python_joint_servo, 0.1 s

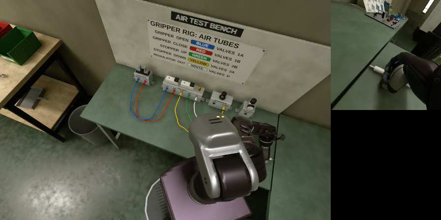R joints 38 26 126 52 -100 -67 143, 78 -538 -3, -20 -28 -94, -79 61 -2, 0, tips 15 30 89, 17 46 91, 6 36 60, -8 34 54, -18 33 49. Torso joints 866. Base. Camera 48 90 1046, 44 -16 -89, -33 -94 1
arm.servo_j([0.671, 0.461, 2.204, 0.903, -1.737, -1.173, 2.490])
arm.gripper.move(0.000)
arm.move_thumb(0.015, 0.030, 0.089)
arm.move_index(0.017, 0.046, 0.091)
arm.move_middle(0.006, 0.036, 0.060)
arm.move_ring(-0.008, 0.034, 0.054)
arm.move_little(-0.018, 0.033, 0.049)
torso.move(0.866)
base.move(0.000, 0.000, 0.000)

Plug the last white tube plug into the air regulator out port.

arm.servo_j([0.743, 0.426, 2.207, 1.052, -1.748, -1.113, 2.387])
arm.move_thumb(0.015, 0.037, 0.086)
arm.move_index(0.017, 0.039, 0.088)
arm.move_middle(0.006, 0.036, 0.057)
arm.move_ring(-0.008, 0.034, 0.052)
arm.move_little(-0.017, 0.034, 0.047)
torso.move(0.867)
